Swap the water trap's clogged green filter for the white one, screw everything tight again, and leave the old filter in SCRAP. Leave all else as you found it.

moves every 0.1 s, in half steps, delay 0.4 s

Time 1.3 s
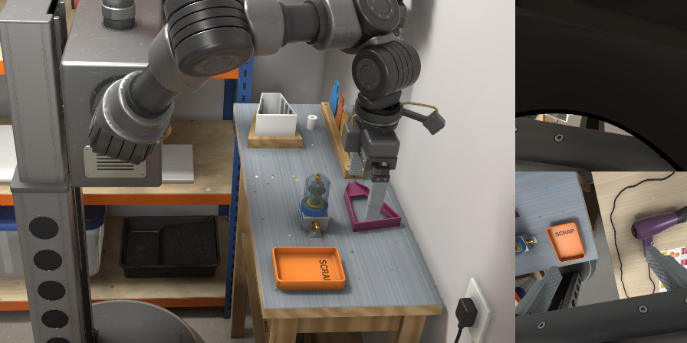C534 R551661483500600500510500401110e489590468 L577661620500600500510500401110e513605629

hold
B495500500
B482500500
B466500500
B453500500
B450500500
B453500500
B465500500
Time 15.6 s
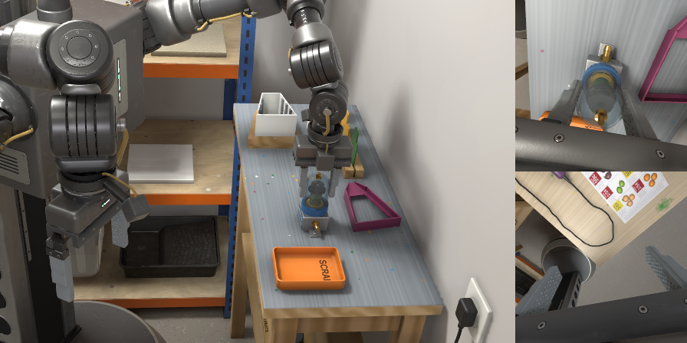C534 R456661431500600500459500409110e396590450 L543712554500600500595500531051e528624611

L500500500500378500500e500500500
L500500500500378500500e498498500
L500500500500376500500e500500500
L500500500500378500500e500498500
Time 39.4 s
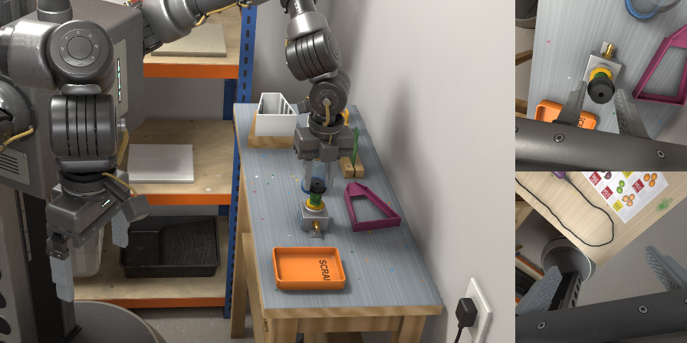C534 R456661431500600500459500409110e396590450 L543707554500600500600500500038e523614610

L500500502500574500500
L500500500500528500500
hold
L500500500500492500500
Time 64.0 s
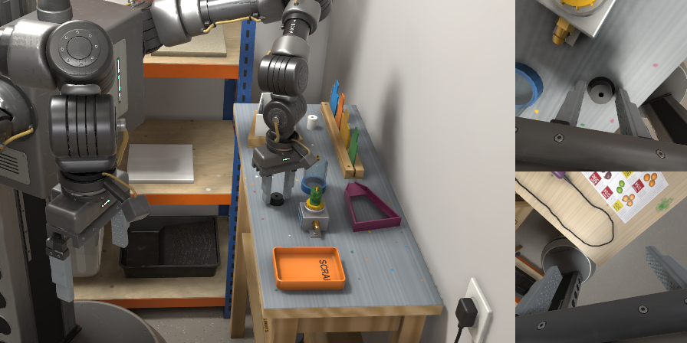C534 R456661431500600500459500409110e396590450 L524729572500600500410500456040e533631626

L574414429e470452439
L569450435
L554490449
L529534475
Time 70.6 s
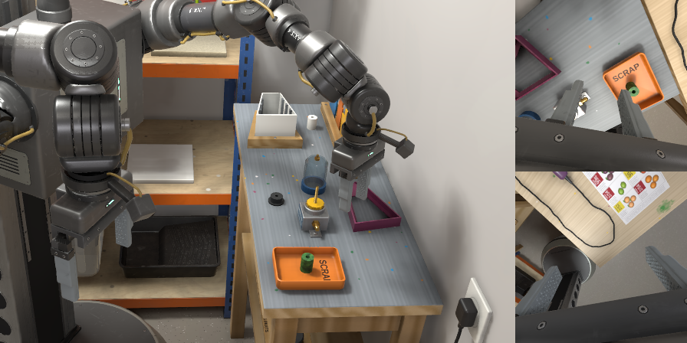C534 R462661433500600500463500407110e401590450 L559697532505600496438500421046e512625582

L500498502 B500500572
R500500502 B500500576
L500498502500498500500 B500500579
B500500579
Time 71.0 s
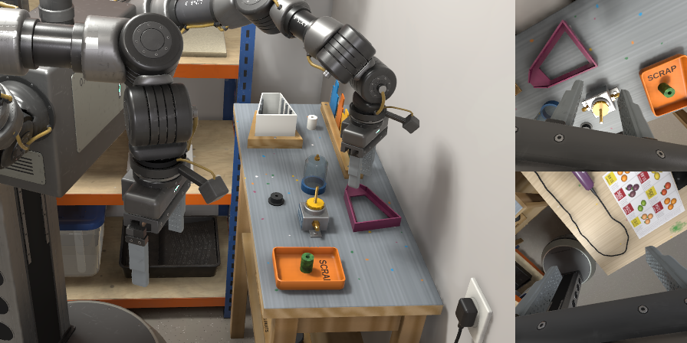C534 R483661444500600500476500403110e424590452 L564697556505600497450500413046e510625601

R500498502 L500500502 B500500578
B500500575
B500500569
B500500564
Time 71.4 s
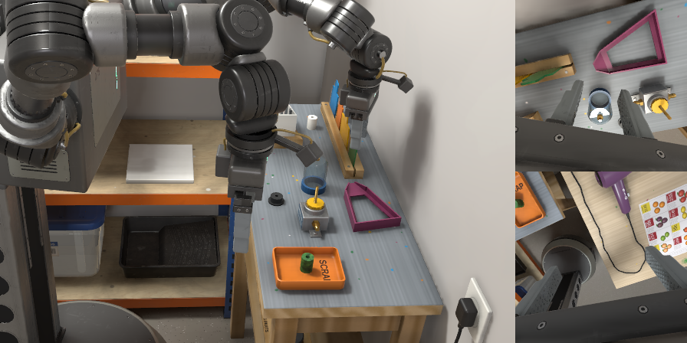C534 R512661467500600500499500400110e452590461 L566697594506600498472500404046e502625626

R498500498 B500500556
B500500546
L500500496 B500500535
R498500496 B500500524
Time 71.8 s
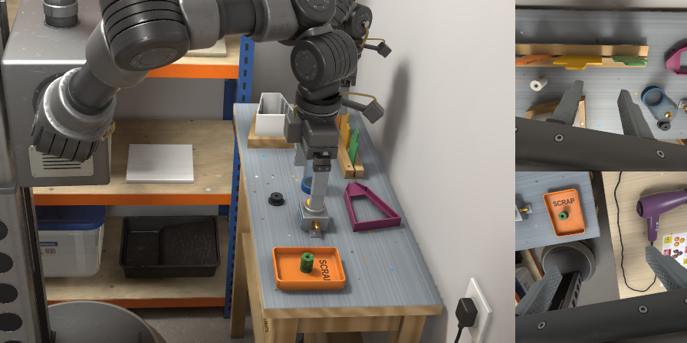C534 R534661494500600500520500402110e476590475 L559697630506600499494500400046e491625646

B500500513
R498500496 L500498496
hold
L498498498500502500500
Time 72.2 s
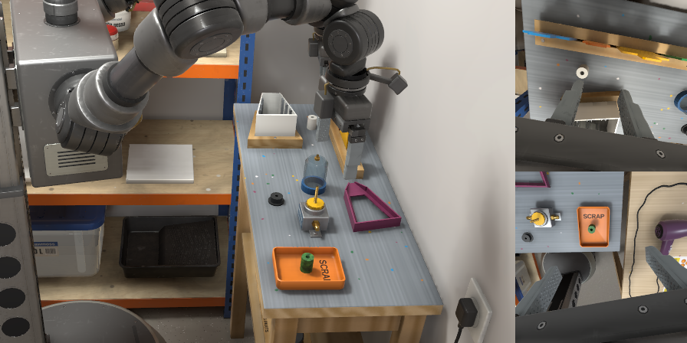C534 R544661512500600500533500406110e487590484 L551697649506600500506499400046e483625656

hold
L500500502
hold
hold
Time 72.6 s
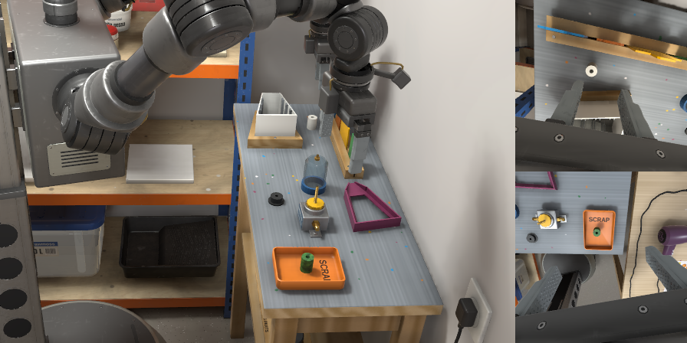C534 R545661513500600500534500406110e488590484 L550697651506600500508500400046e482625656

L500500500
L495508508
L492518515
L492534519500500502500
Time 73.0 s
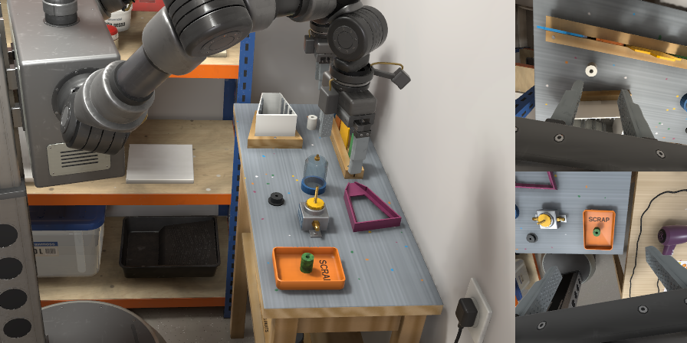C534 R545661513500600500534500406110e488590484 L550697651506600500507500400046e482625656

L492546517
L495558514
L497564508
L498568504500500502500
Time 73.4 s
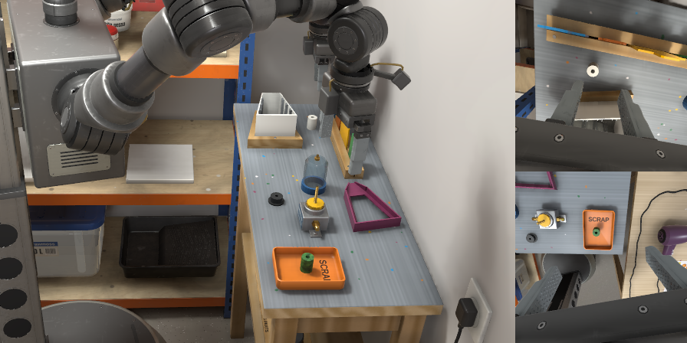C534 R544661513500600500534500406110e488590484 L549699653506600500507500400046e482627660

L498566502
L500542500
hold
hold
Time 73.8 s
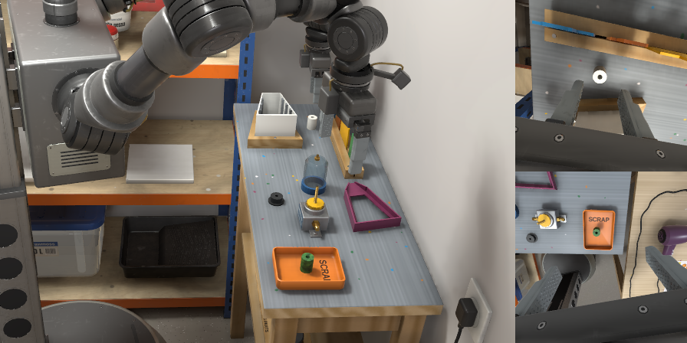C534 R545661513500600500534500406110e488590484 L549712655505600500507500400046e484634665

L498498500
L498502500
L500520500
L500538500
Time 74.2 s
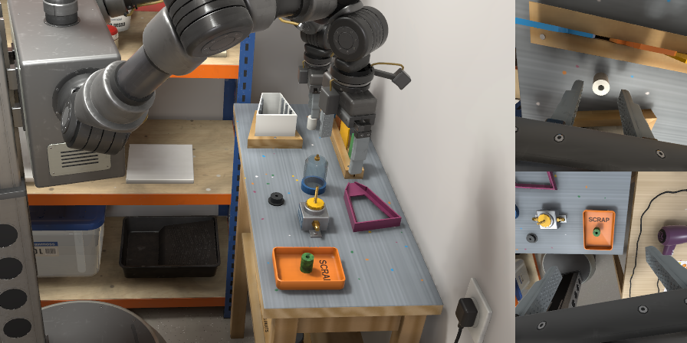C534 R545661513500600500534500406110e488590484 L549719655504600500507500400046e484637665

L500538500
L500526500500500500470
hold
L500502500
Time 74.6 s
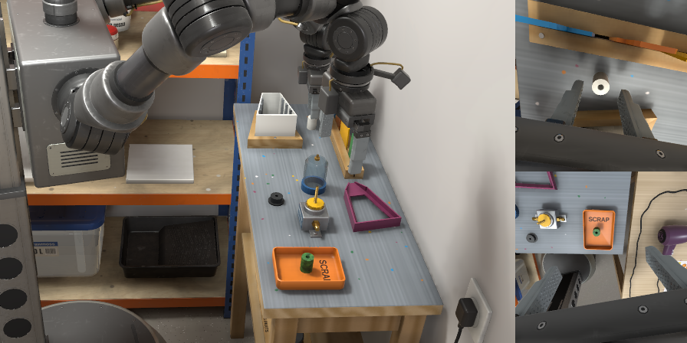C534 R544661513500600500534500406110e488590484 L548722655504600500507500400046e485640666

hold
hold
hold
hold
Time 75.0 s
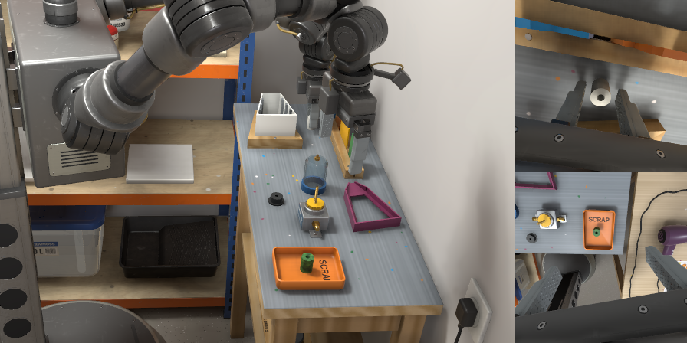C534 R545661513500600500534500406110e488590484 L548727655504600500507500400025e485642666

hold
L498472500
L498440500e490454495
L499412494
L495402485
L495400475
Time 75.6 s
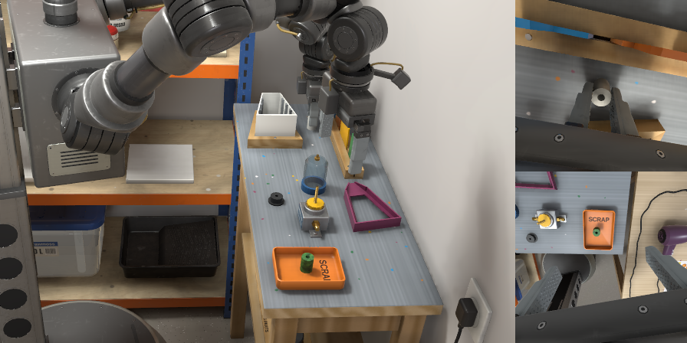C534 R545661513500600500534500406110e488590484 L548725655504600500507500400022e485641666

L495412471
L497438474
L496468479
L497488490
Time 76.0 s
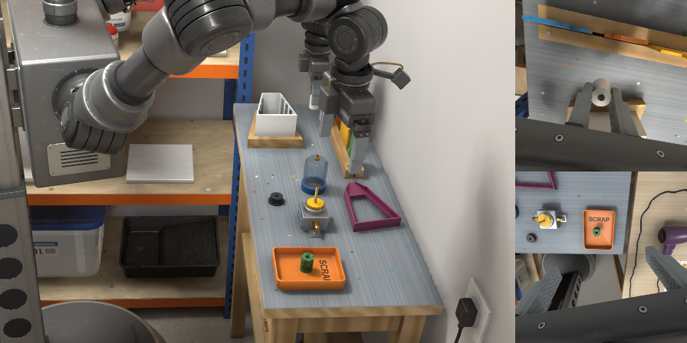C534 R544661513500600500534500406110e488590484 L548706652504600500507500400022e482629662

hold
hold
L500500500
hold
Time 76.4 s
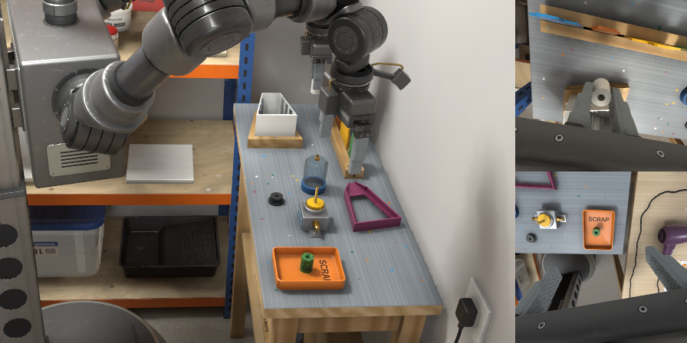C534 R544661513500600500534500406110e488590484 L547697648504600500507500400022e481624657

B500500494
B500500483
L500500500 B500500469
R498500496 L500500496 B500500457
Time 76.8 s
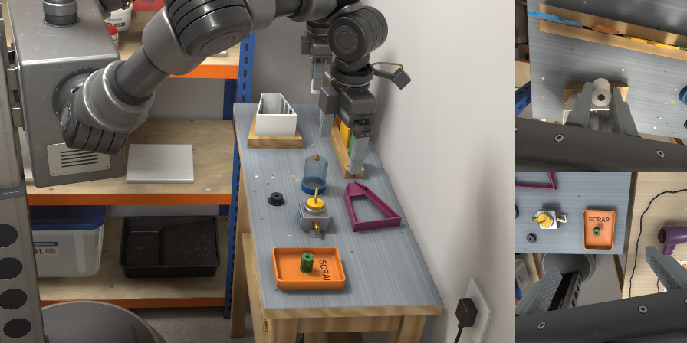C534 R544661513500600500534500406110e488590484 L547697648504600500507500400022e481624657

R499500494 L501498494 B500500447
B500500438
R498500498 L500498498 B500500432
B500500427
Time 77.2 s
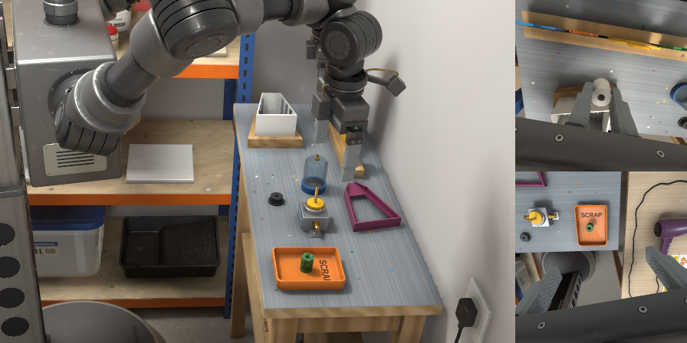C534 R539661502500600500527500404110e480590477 L552697636504600499499499400022e487624650

R496500500 B500500424
B500500422
R498498500 L498500500 B500500422
B500500426
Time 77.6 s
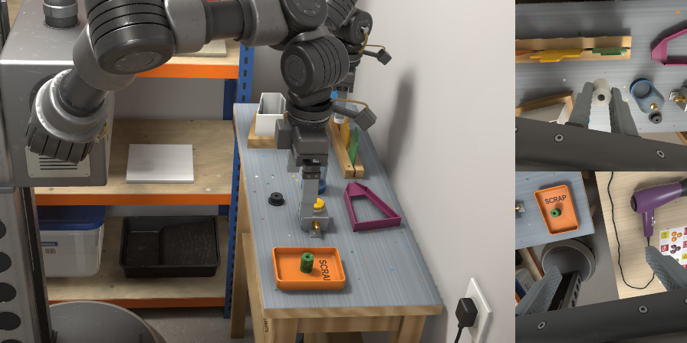C534 R520661475500600500507500400110e458590463 L560697604504600499479500402022e500624631

B500500432
B500500439
B500500446
R502500502 B500500458
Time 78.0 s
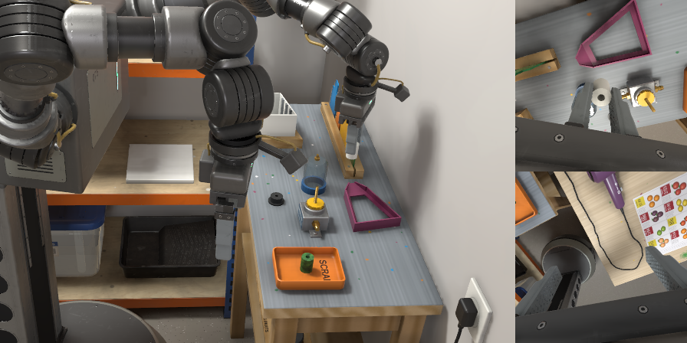C534 R493661450500600500484500401110e429590453 L561697567503600498457500410022e508624607

L502500502 B500500469
L502500504 B500500482
R504498504
L503500506
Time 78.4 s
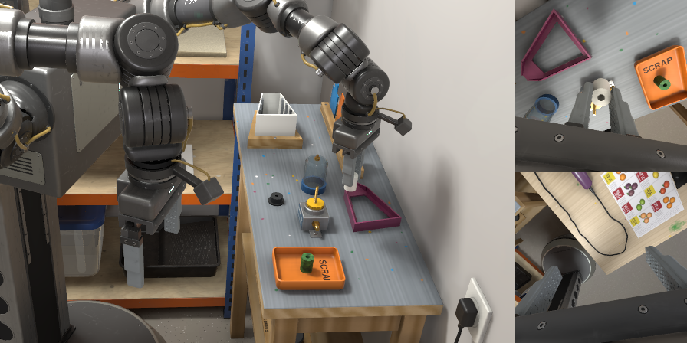C534 R471661437500600500468500405110e408590450 L557697541503600498443500418022e511624589

L502500504
R502500500
hold
hold
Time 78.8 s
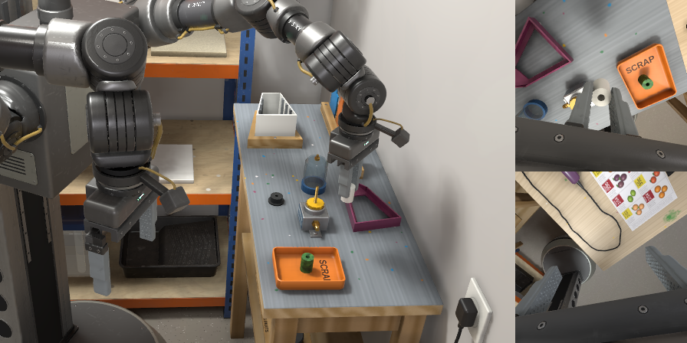C534 R466661435500600500465500406110e405590450 L556697536503600497440500420022e512624586

hold
hold
L486496523e514476540
L467492545e526458581
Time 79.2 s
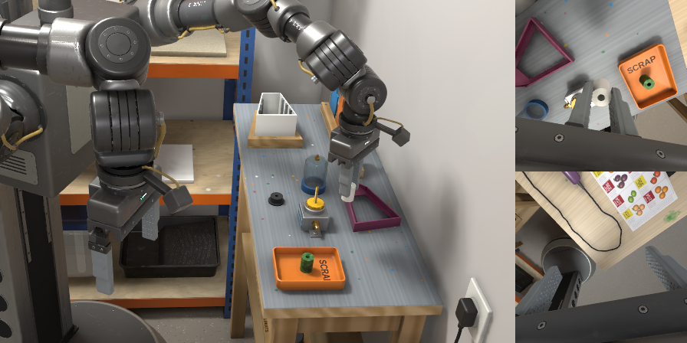C534 R467661435500600500465500406110e405590450 L556697536503600497441500420022e512624586

L451488569e534454612
L443492581e532466614
L453508567
L469530543
L486536517
